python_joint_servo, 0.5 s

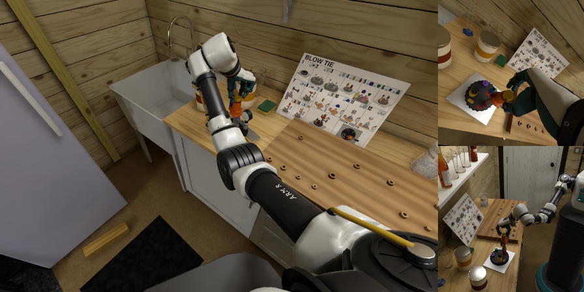R joints 55 -1 66 -36 -103 55, 612 -314 1138, 0 0 -100, 37 -93 0, 35, tips 14 22 125, 24 71 126, 6 72 125, -10 41 58, -22 40 52. Torso joints 447. Base. Head -21 48. Camera 67 -31 1548, 62 -24 -75, -36 -93 0
arm.servo_j([0.963, -0.024, 1.144, -0.629, -1.793, 0.962])
arm.gripper.move(0.035)
arm.move_thumb(0.014, 0.022, 0.125)
arm.move_index(0.024, 0.071, 0.126)
arm.move_middle(0.006, 0.072, 0.125)
arm.move_ring(-0.010, 0.041, 0.058)
arm.move_little(-0.022, 0.040, 0.052)
torso.move(0.447)
base.move(0.000, 0.000, 0.000)
head.move(-0.367, 0.839)

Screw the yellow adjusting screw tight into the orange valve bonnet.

arm.servo_j([0.834, 0.187, 1.503, 0.113, -1.697, 0.073])
arm.gripper.move(0.034)
arm.move_thumb(0.015, 0.022, 0.125)
arm.move_index(0.024, 0.072, 0.126)
arm.move_middle(0.006, 0.071, 0.125)
arm.move_ring(-0.010, 0.040, 0.063)
arm.move_little(-0.022, 0.039, 0.057)
